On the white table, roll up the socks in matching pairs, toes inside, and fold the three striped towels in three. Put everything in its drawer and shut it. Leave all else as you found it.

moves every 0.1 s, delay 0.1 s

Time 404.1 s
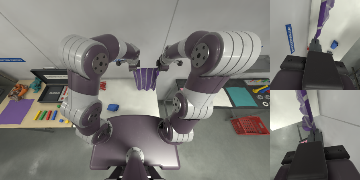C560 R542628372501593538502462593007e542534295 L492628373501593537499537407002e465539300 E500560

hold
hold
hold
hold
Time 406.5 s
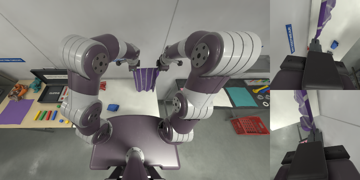C560 R542628372501593538502462593007e542534294 L492628373501593537499537407002e464539299 E500560

hold
hold
hold
hold
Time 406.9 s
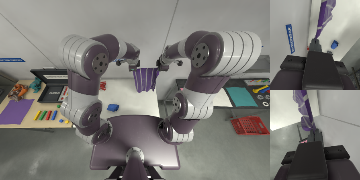C560 R542628372501593538502462593007e542534294 L492628373501593537499537407002e464539299 E500560

hold
hold
hold
hold
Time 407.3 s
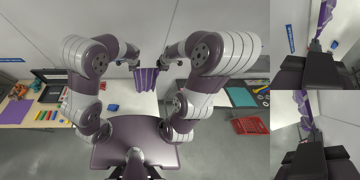C560 R542628372501593538502462593007e542534294 L492628373501593537499537407002e464539299 E500560

hold
hold
hold
hold
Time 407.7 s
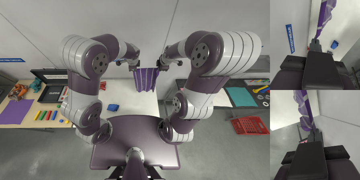C560 R542628372501593538502462593007e542534294 L492628373501593537499537407002e464539299 E500560

hold
hold
hold
hold
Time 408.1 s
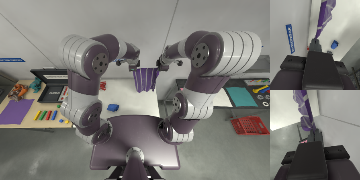C560 R542628372501593538502462593007e542534294 L492628373501593537499537407002e464539299 E500560

hold
hold
B499500500
B491500500
B477500499
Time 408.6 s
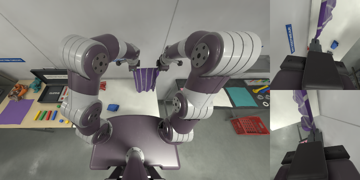C560 R542628372501593538502462593007e542533293 L492628372501593537499537407002e464539297 E500560

L499498495501500500500 B462500499
B451500499
B445500499
B444500499
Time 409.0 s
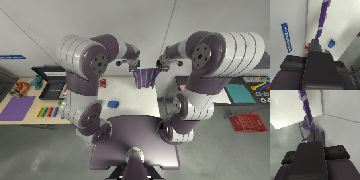C560 R542628370501593538502462593007e542533288 L492628371501593537499537407002e464538293 E500560

B451499499
B463499499
B480500499
hold
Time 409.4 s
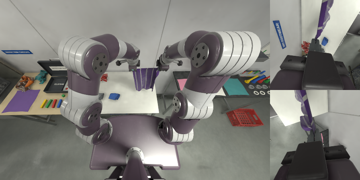C559 R542628373501592538502462592007e542534298 L492627374501592538499538408002e464539302 E500560

L498503507
hold
hold
hold
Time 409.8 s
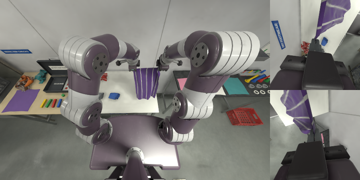C560 R542629372501593537502463593007e542534293 L492629372501593537499537407002e464539297 E500560

hold
hold
hold
hold
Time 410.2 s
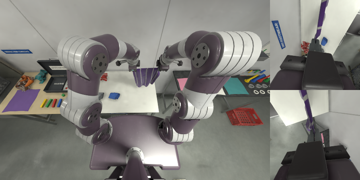C560 R542628372501593538502462593007e542534295 L492628373501593537499537407002e464539300 E500560

hold
L499499498
hold
hold
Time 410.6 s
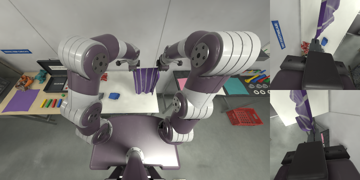C560 R542629372501593537502463593007e542534294 L492628372501593537499537407002e464539298 E500560

R499501498 L499501498
R499507500e500508501 L499507500e500508501
R500515500e500517500 L499516500e500517501
R500522499e500522500 L499523499e500523501
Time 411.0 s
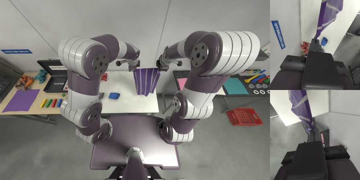C560 R542629372501593538502462593007e542535295 L492629373501593537499537407002e464540299 E500560

R500526498e500523502 L499527498e501523502
R500525497e500523502 L499525498e501523502
R500522498e500522501 L499522498e500523501
R500519499e500521500 L499519499e500522500
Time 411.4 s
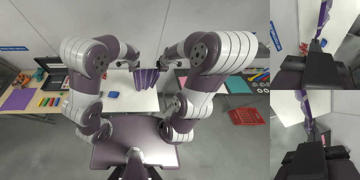C560 R542630372501593538502462593007e542535295 L492630373501593537499537407002e465540299 E500560

R499515499e500520498 L499516499e499520499
R499507499e500514496 Le499514498
L499501498
R500499498
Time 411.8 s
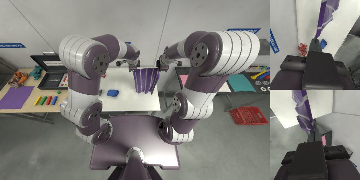C560 R542628372501593538502462593007e542533294 L492628373501593537499537407002e464538298 E500560

hold
hold
hold
hold
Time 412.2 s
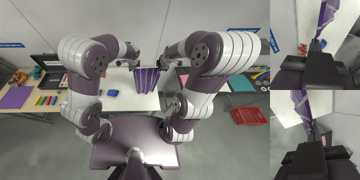C560 R542629372501593538502462593007e542534294 L492628373501593537499537407002e464539299 E500560

hold
hold
hold
hold
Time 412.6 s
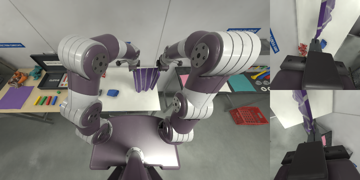C560 R542629372501593538502462593007e542534294 L492628373501593537499537407002e464539299 E500560

hold
R499499520 L498500520
R499499540 L498500540
R499501546 L497502546
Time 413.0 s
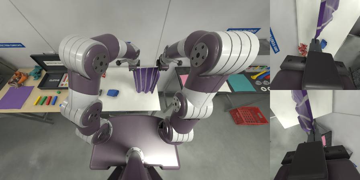C559 R542628378501593538502462593007e542536302 L492628379501593537499537407002e466542306 E500560

R499501541 L497502541
R499500531 L497501531
R499499522501499500500 L498500523
R500500515 L498500516
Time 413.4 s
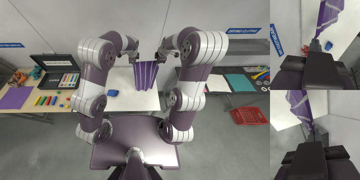C560 R542629393501593537501463593007e541542310 L491629393501593536499536407002e467548313 E500560

R500501513 L498502513
R500502509 L498503509501499500500
R500503505 L498504505
R500507496500500500500 L498508495500499501500
